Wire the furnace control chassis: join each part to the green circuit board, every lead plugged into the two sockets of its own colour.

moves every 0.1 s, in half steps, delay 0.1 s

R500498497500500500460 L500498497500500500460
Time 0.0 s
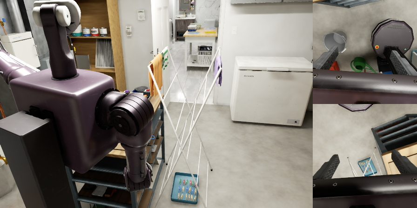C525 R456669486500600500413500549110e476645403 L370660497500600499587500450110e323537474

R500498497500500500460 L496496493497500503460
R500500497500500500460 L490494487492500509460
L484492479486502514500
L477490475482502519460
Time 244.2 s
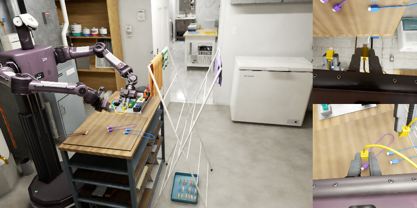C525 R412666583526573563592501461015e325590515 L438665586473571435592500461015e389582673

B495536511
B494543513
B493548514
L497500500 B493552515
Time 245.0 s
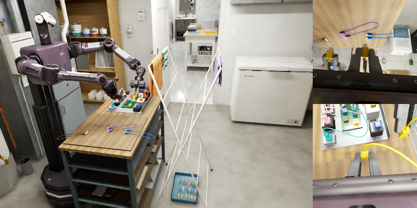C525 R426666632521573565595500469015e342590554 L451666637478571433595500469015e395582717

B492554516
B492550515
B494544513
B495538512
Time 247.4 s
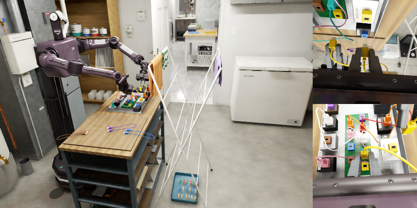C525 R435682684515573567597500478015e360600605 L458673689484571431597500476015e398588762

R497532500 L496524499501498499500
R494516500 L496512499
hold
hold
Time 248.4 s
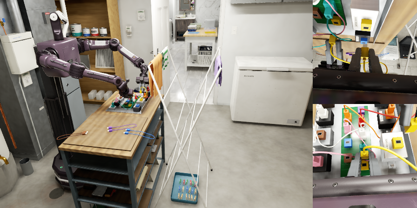C525 R435688684516572567597500477015e361603606 L458678688484571432597500477015e398590761

R483488483 L494506500500502500500
R480494480 L494510500
R481504482 L496514499
R489520489 L497518500
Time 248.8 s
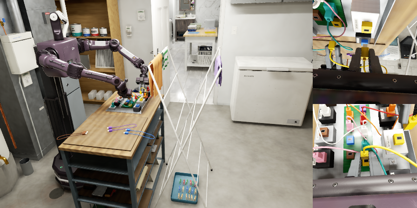C525 R432687681516572567597499477015e359601603 L458680688484571432597500476015e398591761

R496530496499500501500 L497518500
R497534500 L497520500
R497534503 L497520500
R500526506 L496516499
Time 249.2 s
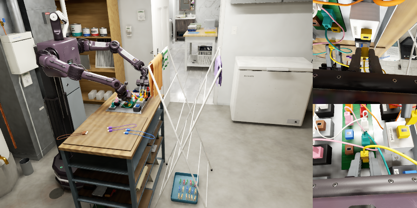C525 R432694680515573567597500477015e359604604 L458685688483571432597500476015e398595759

R503516506 L496512499
R503508506 L496508499
R501504504 L497506500
R499502501 L497502500
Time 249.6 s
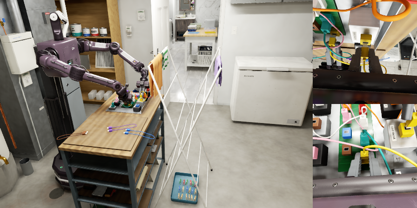C525 R433698681515573567597500477015e360607608 L458688688484571432597500476015e398598757

R497504500 L496502499
R496506499 L496504499
R496508499 L496506501
R496510499 L494508500
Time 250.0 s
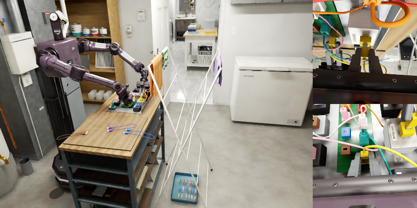C525 R433699682516573567597500477015e360608608 L458689688484571432597500476015e398598757

R497510500 L496512499
R497510500
hold
hold
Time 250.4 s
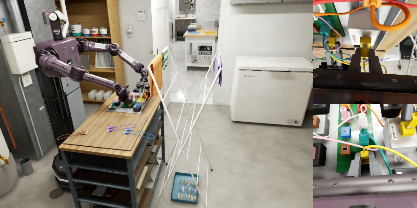C525 R433699682516572567597500477015e360609609 L458689688484571431597499476015e398600756

R496506499500500500500 L496518499
R496506499503500500500 L494526497
L494530494
R497506500 L494534494507498499500
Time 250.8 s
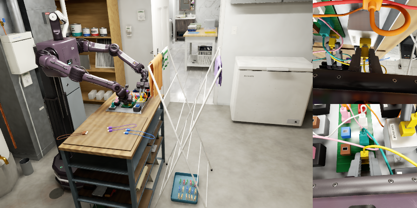C525 R433699681517571568597499477015e360609608 L458690688483570431597499476015e398601755

R499514501499500501500 L494528494
R499524504496500501500
R499532504494500503500 L494514497501500501500
R499534504493500504500 L496502499500500503500
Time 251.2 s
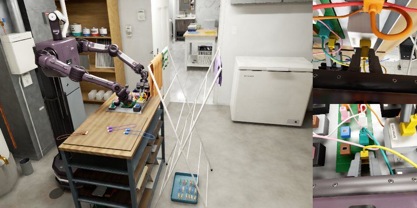C525 R433700681517572568597499477015e360610609 L458691688484571431597499477015e398602754

R499534504 L496500499
R497524503 L496500499499500501500
R497512500497502500500
R497500497500502500500
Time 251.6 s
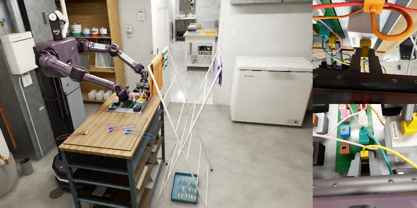C525 R433701682516572568598500478015e360610610 L458691688484570431597499477015e398601755

R497498497
hold
hold
R496496499501500499500 L496498501
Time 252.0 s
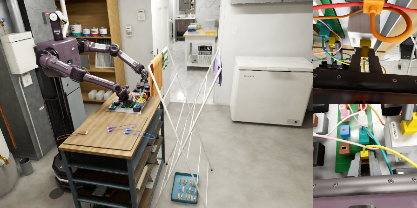C525 R433701682516572568597500478015e360610609 L458691688483570431597500476015e398601756

R497494497 L496496501
hold
hold
R497496497 L496498501
R497500497501500499514 L496500501500500500514
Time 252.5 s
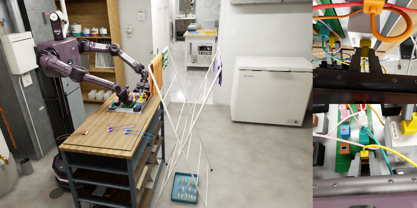C525 R433701682516572568597500478015e360610609 L458691688483570431597500477015e398600756

hold
hold
hold
hold
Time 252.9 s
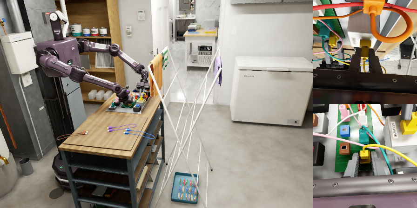C525 R433701681516571568597499478029e360610609 L458691689483570431597500477025e398601756

hold
R496496499 L496496499
R494482494 L497484503
R494464492 L499470507
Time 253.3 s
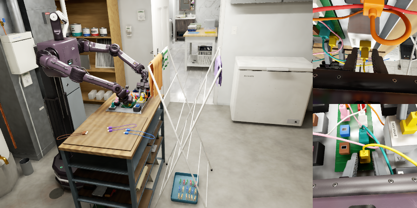C525 R433700681516571568597499478029e359609607 L458690689483570431597500476029e398600757

R494442492 L499454510
R494426492 L496444507
R496416493 L496436504
R496412496 L497436503
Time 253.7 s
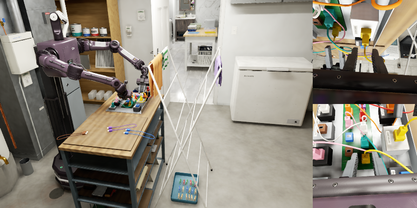C525 R433687679516571568597499477029e358603602 L458681690483570431597500477029e398594761

R496412496 L499434501
R497416497 L497436500
R499428499 L496448501
R497446500 L496460501
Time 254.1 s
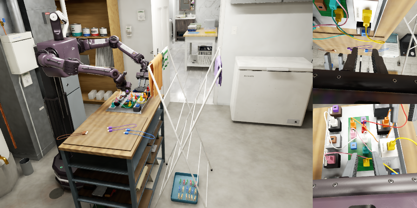C525 R433669679516571568597499477029e357593597 L459667691484570431597500477029e397585765

R497470500 L497478500
hold
hold
hold
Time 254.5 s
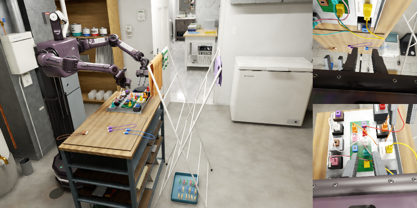C525 R433664679516571568597499478029e356589596 L459664691483570431597500477029e397582766

hold
B500499500
R496498499 B500491501
B500478503
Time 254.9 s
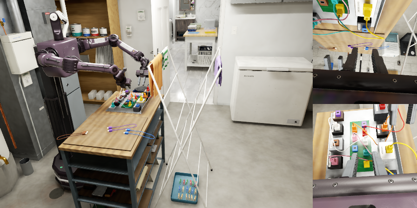C525 R433664679516571568597499478029e356590596 L458664691483570431597500477029e396582766

B500463505
B500453506
B500448506
R493498496500500500500 B501451507
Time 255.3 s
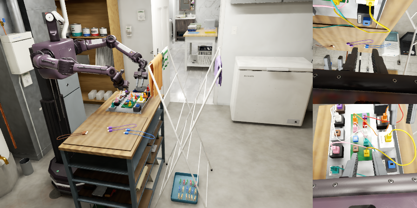C525 R428664662515571569598500479029e352589576 L454664674484570430598500478029e390581748

B501460506
B500475503
B500490501
hold
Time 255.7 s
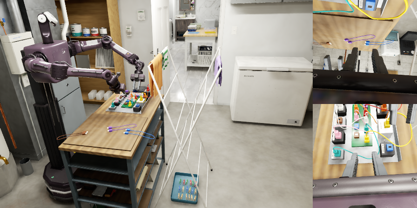C525 R425663650514571569598500480029e350589565 L450663663485570431598500479029e386580739

L497500506
hold
hold
hold
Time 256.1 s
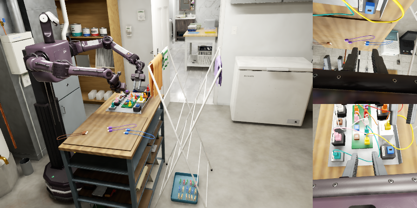C525 R425663653514572568598500481029e350589565 L451664666485570430598500479029e386580739

hold
hold
hold
hold
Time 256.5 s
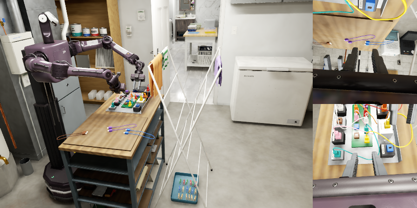C525 R425664652514572568598500480029e350589565 L451664665485570430598500479029e386580739

R490498482496514496500 L487490490503488508500
R485498463491528494500 L477486480504474518500
R480506446490538493500 L471488475506464528500
R478516439489544494500 L469496472507456535500
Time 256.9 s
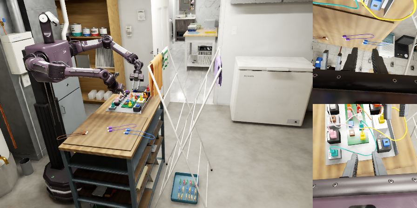C525 R424663647525574563594496467029e347589560 L448662662488570430599510492029e385580741

R478524437489544500500 L467504471506452537500
R480526438490540504500 L469508472506452537500
R478528439492536509500 L470510473505452538500
R478526439493534510500 L469510472505454538500
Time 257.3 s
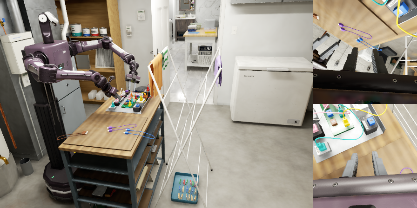C525 R420669633542578545579492439029e338590551 L442663656493570429589537528029e384582745

R478526437493534513500 L466510472505454538500
R477528438492532517500 L466510469503452540500
R477528438490530521500 L467512471502452538500
R478528439490530524500 L467512473502454538500
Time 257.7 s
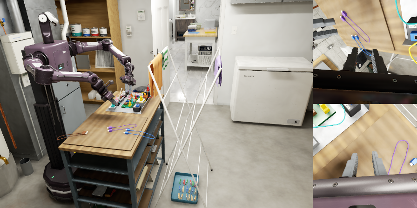C525 R415676618541587528560497420029e334591548 L435666649498571429554560559029e382589749

R478528439489528528500 L467512473500454540500
R477530441488526533500e536494529 L467514471500454540500
R478534439486524534500e544492538 L469516472500454540500
R477538441485524538500 L469516472499454538500
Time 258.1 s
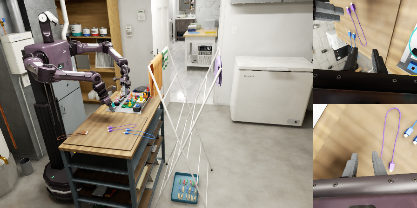C525 R411683605524596512543501410029e339589552 L429669643502570429511570570029e382595749

R477544441483522543500 L467520473500456537500e501528490
R478546448485518541500 L471518475499458535500e504522484
R483550463489512531500 L479522482499470524500
R490542479492508520500 L486516489499484513500
